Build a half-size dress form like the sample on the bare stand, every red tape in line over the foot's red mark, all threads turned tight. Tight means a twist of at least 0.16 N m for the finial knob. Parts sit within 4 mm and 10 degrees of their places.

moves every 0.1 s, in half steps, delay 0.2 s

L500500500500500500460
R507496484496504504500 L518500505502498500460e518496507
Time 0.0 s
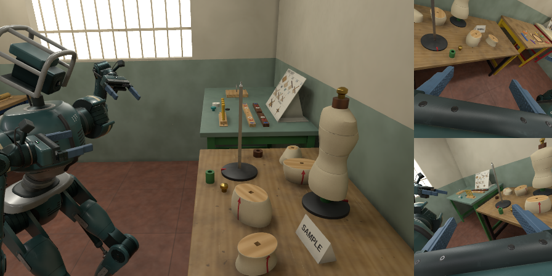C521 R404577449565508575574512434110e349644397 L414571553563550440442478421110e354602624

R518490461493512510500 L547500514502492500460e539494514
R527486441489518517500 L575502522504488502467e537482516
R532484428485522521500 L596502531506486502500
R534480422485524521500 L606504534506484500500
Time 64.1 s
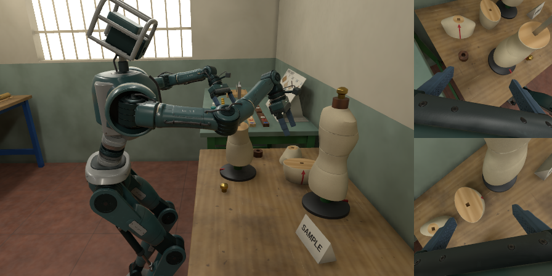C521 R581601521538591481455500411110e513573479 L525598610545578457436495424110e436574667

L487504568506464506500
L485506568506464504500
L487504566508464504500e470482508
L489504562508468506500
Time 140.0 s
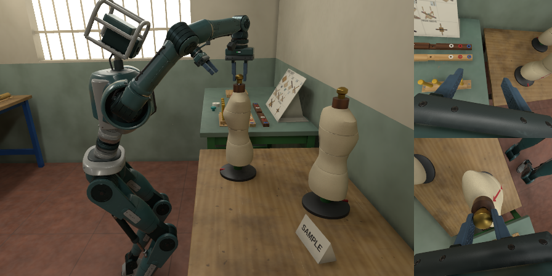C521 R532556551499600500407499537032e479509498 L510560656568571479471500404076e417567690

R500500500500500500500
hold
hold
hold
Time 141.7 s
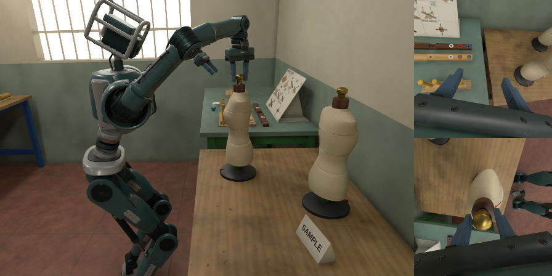C521 R532556550500600500416500446042e483515494 L510560656568571479471500404076e417567690

R500502500498392500500
R500500500498392500500
R500500500498392502500
R500500500498392502500
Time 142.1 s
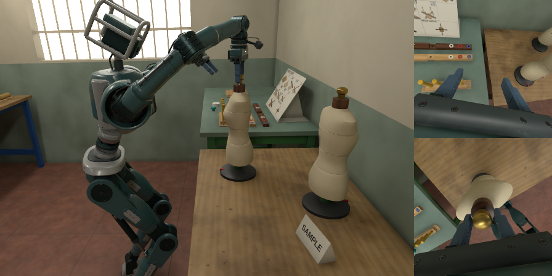C521 R532556550500600500493500400042e486518493 L510560656568571480471500404076e417567690

R500502500498392500500
R500502500498392500500e506510496
R500500500498392500500
R500500500500392500500
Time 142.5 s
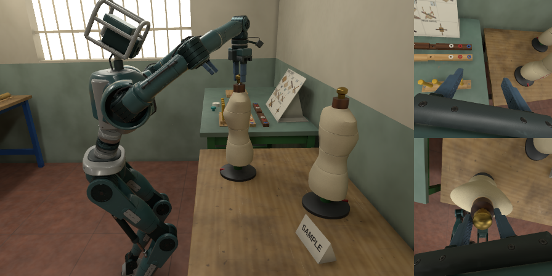C521 R532556550500600500568500427042e489521493 L510560656568571479471500404076e417567690

R500502500500394502500
R500502500498394502500
R500500502498392500500e498498502
R500500500498392500500
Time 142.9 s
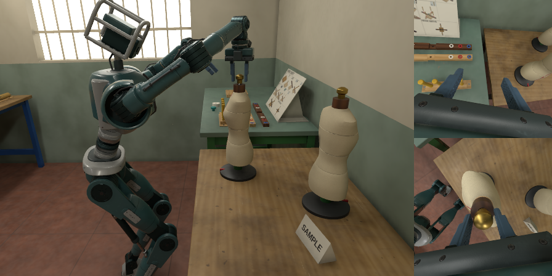C521 R532557550500600500599500489042e491525492 L510560656568571480471500404076e417567690

R498498500498392500500e500500500
R500500500500392500500e498496500
R500500500500392500500
R500500500498392500500e504504500
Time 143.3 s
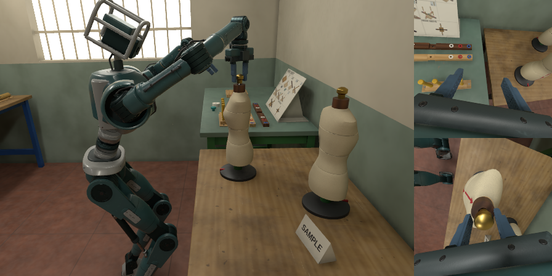C521 R532556550500600500569500573042e490524492 L510560656568571480471500404076e417567690

R502500500498392502500e498496502
R500500500498392502500
R500500500498392500500
R500502500498392500500e506510500
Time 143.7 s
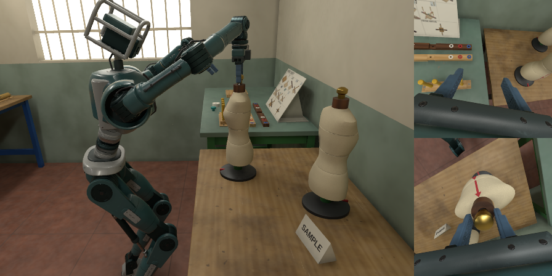C521 R532556550500600500504500600042e491525493 L510560656568571479471500404076e417567690

R500502500500420500500
R500500500500464500500
R500500500
R500500500500500500460
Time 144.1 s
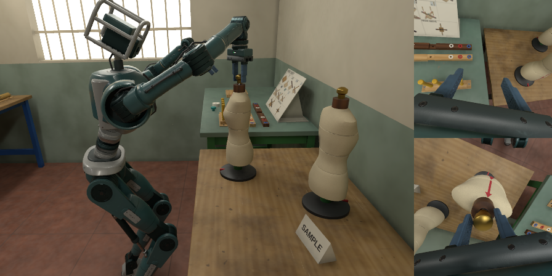C521 R532556550500600500441500581042e492526492 L510560656568571480471500404076e417567690

R500500500500502500460
R500500500500502500462
hold
hold
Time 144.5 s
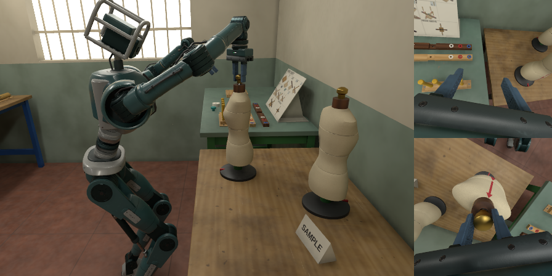C521 R532556550500600500441500581033e492526492 L510560656568571480471500404076e417567690

R500500500500528500500
R500500500500570500500
R500500500502596500500
R500498500502602500500e490484500
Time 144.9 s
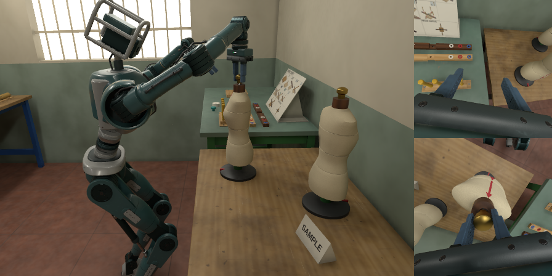C521 R532557550500600500454500589032e491526492 L510560656568571480471500404076e417567690

R500498500502602500500
R500498498502604498500
R500498498502604498500
R500498498502604498500e486482498
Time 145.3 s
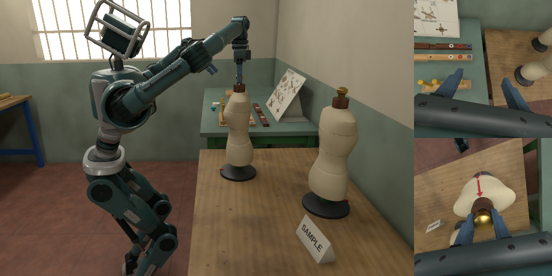C521 R532557551500600499529501596032e490523493 L510560656568571479471500404076e417567690

R502498498502604498500
R502498498502604498500
R500498498502604496500
R500498498502604496500e484480498
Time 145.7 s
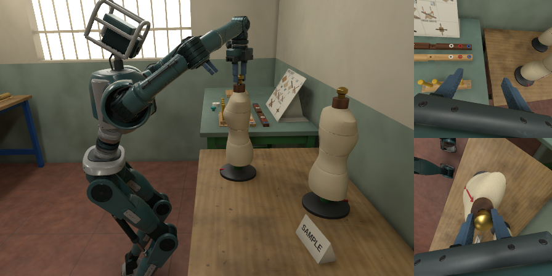C521 R532557550499600499593502538032e488520494 L510560656568571479471500404076e417567690

R502498498502602496500
R500496498502602496500
R500496498500604496500
R500496498500604496500e482478506
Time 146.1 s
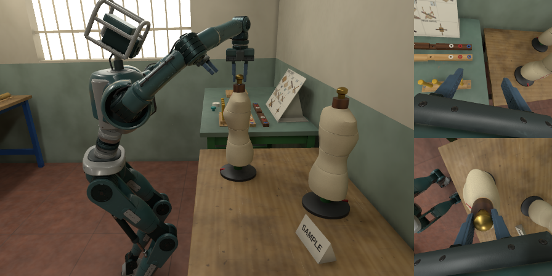C521 R532557550498600500596502471032e485517494 L510560656568571479471500404076e417567690

R498496500500604496500
R496496502500604496500
R498496502500602498500
R498496500500602498500
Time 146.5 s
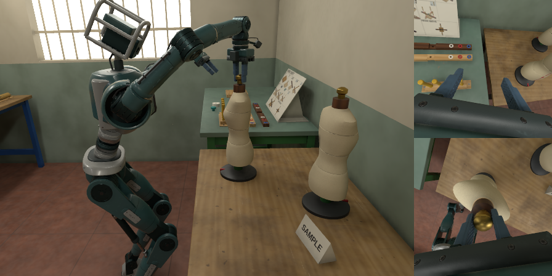C521 R532557550500600501537501407032e482513495 L510560656568571479471500404076e417567690

R498494502500604498500
R496494502502604500500e496496504
R498494502502602500500e502502500
R498494502502602500500e500500500
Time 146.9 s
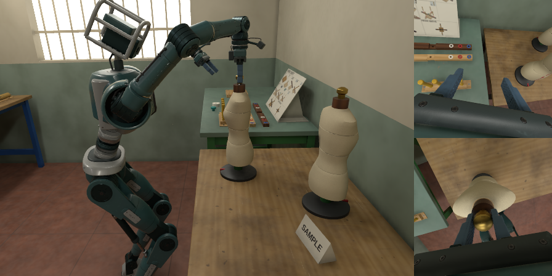C521 R532557550500600500470500405032e480511497 L510560656568571480471500404076e417567690

R498494504504604498500
R496494504504604498500e500500496
R498494504504604498500
R500494502504604498500
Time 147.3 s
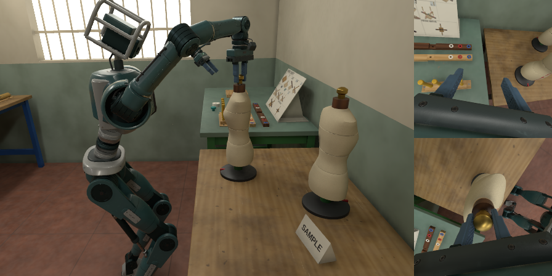C521 R532557550499600499411499454032e480511497 L510560656568571480471500404076e417566690

R500494504504602496500
R498494504502602496500
R500494502502576498500
R500494502500534498500
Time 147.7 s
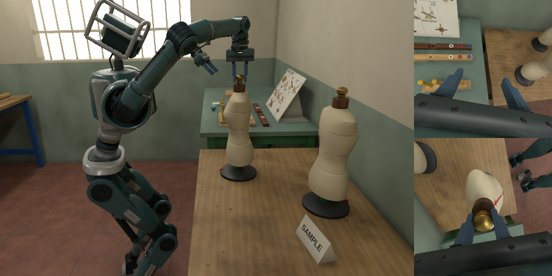C521 R532557550499600500405499530032e478508499 L510560656568571480471500404076e417567690

R500494502500508498500
hold
R498500500500500500500
hold
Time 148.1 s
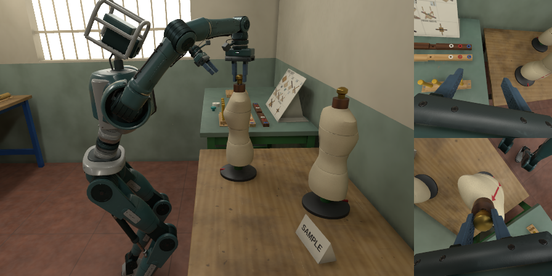C521 R532557550499600500415499553032e477508499 L510560656568571480471500404076e417567690

hold
hold
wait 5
R500500500500500500511
hold
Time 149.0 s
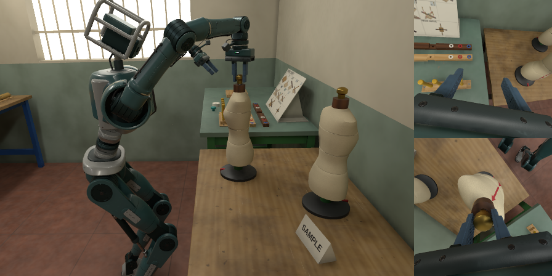C521 R532557550499600500415499553032e477508499 L510560656568571480471500404076e417567690

hold
hold
R500500500500486500500
R500498500498448498500
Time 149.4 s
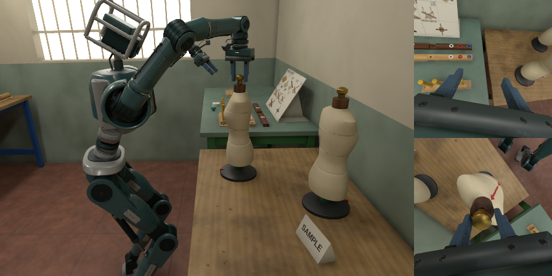C521 R532557550499600500415499553043e477508499 L510560656568571480471500404076e417567690

R500496500498412498500
R500498500498398500500
R500500500498398502500
R500502502498398502500
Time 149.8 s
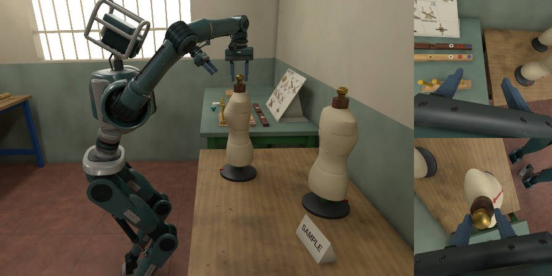C521 R532556550500600500400500499043e479510497 L510560656568571479471500404076e417567690

R500502500498398500500
R500500500498398500500
R500500500498398500500e510512496
R500500500498398500500
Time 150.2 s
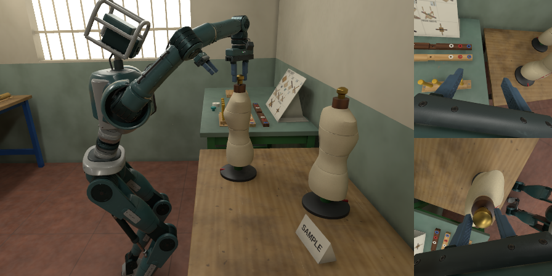C521 R532556550500600500429500429043e483514495 L510560656568571480471500404076e417567690

R498502500498396500500
R500502500498396500500
R502500500498398502500
R500500500498398502500
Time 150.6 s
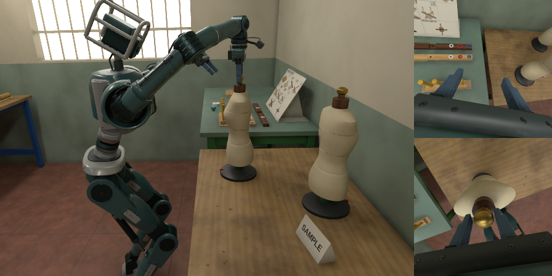C521 R532557550500600500500500400043e486518493 L510560656568571480471500404076e417567690

R500502500500396500500e508510496
R500500500500396500500
R500500500498398500500
R500502500498398500500
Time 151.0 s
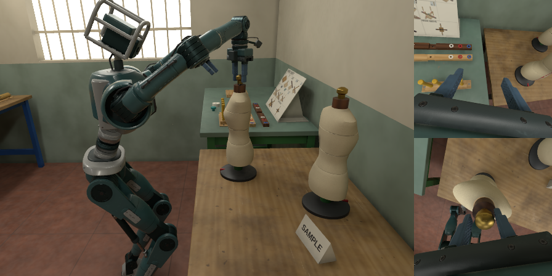C521 R532556550500600500571500429043e488521493 L510560656568571479471500404076e417567690

R500500500498398500500
R500500500498398502500
R500500500498396502500
R500500500500396500500e498496498
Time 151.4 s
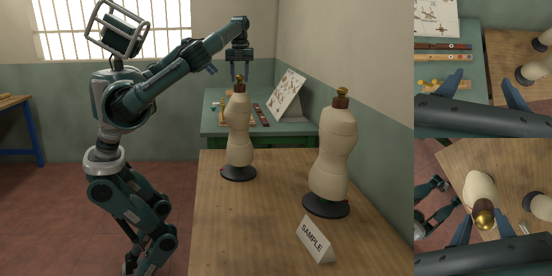C521 R532556550500600500600500499043e490524493 L510560656568571479471500404076e417567690

R498500500500398500500
R498500500498398500500e502502500
R502502500498398500500e498496502
R500500500498396502500
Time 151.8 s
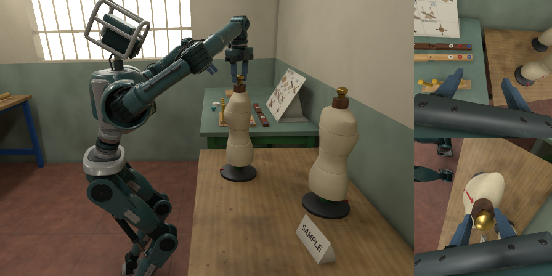C521 R532557550500600500564500577043e491525492 L510560656568571479471500404076e417567690

R500498500500396502500e504504500
R500500500500398500500e500496500
R500500500498398500500
R500500500498396500500e502504502
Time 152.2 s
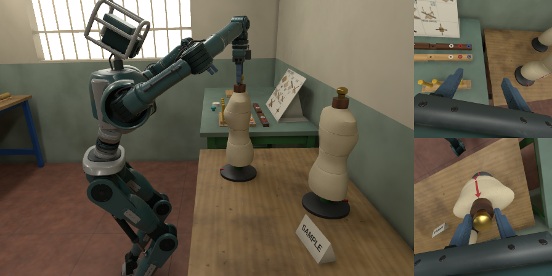C521 R532556550500600500492500600043e491524492 L510560656568571480471500404076e417566690

R500500502500410500500
R500500500500450500500
R500500498498484500500
R500500500
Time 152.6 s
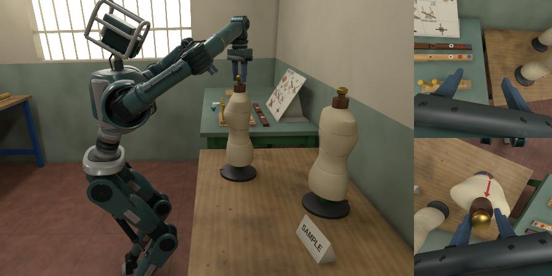C521 R532556550500600500443500582043e491526492 L510560656568571480471500404076e417567690

R500500500500500500460
R500500500500500500460
R500500500500500500460
R498500504500500500490
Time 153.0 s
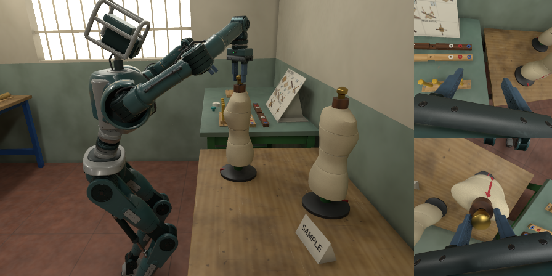C521 R532556550500600500443500582033e491526492 L510560656568571480471500404076e417567690

R498500504500500500490
R498500504500500500490
R498500502502514500500
R498500502502552500500
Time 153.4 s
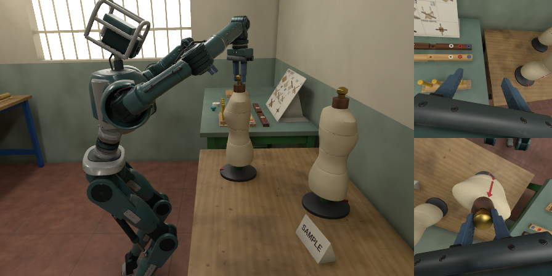C521 R532556550500600500443500582032e491526493 L510560656568571480471500404076e417567690

R498500504502588500500
R498500504502602500500e490484502
R498500504502604500500
R498500504502604498500
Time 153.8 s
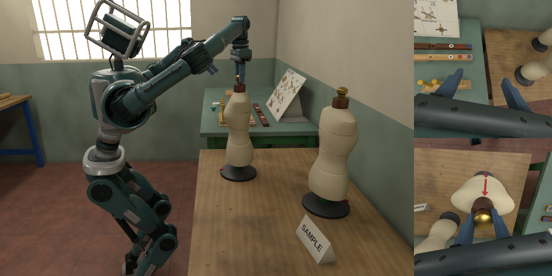C521 R532556550500600499495501600032e490524493 L510560656568571480471500404076e417567690

R498500504502606498500
R498498504504606498500e488482500
R498498504504604498500
R498498504504604498500
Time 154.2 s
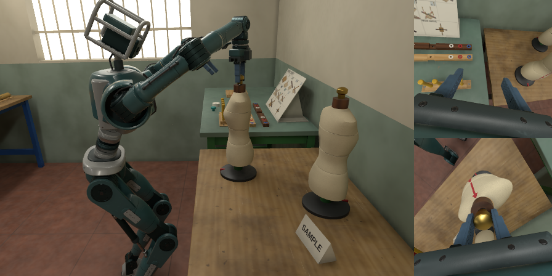C521 R532557550499600499567501574032e488521493 L510560656568571480471500404076e417567690

R498498504504604496500
R498498504504606496500e484480500
R498498504504606496500
R500498504502604496500
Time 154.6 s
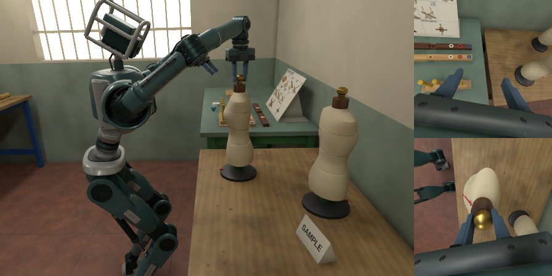C521 R532557550499600500600501505032e486518494 L510560656568571480471500404076e417567690

R500498502500604496500
R500496502500606496500e480476508
R498496502500604496500
R498496502500604496500
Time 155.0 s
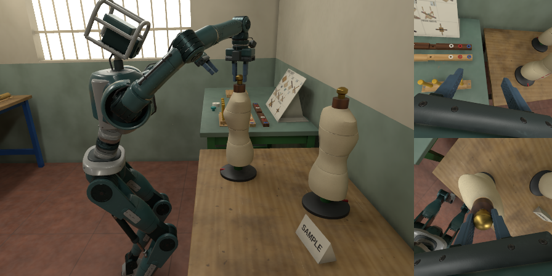C521 R532557550499600500574501432032e483514495 L510560656568571480471500404076e417567690

R498496502500604498500
R500496502502604498500
R498496502502602498500e494492504
R498496502502602500500e502502500
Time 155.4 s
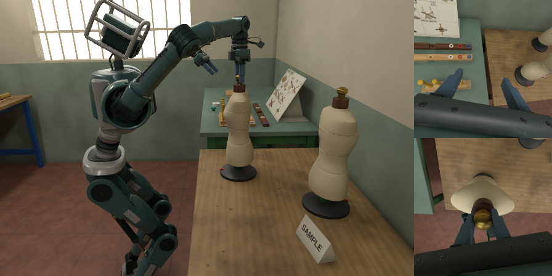C521 R532557550500600500504500400032e480511497 L510560656568571480471500404076e417566690

R498496502502604500500e502502498
R498496502504604498500e500500498
R498496504504604498500
R500496504504604498500e498498500
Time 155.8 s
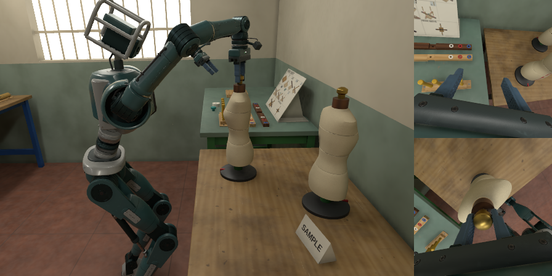C521 R532557550500600499425499433032e480511497 L510561656568571480471500404076e417566690

R500496504504604498500e504504494
R500496502504604498500
R500494502504602496500
R498494504502602496500
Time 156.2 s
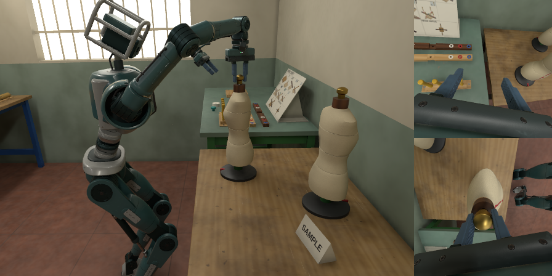C521 R532557550499600499400499496032e480511497 L510560656568571480471500404076e417567690

R500494502502590496500
R500494502502552498500
R500494500500516498500
hold
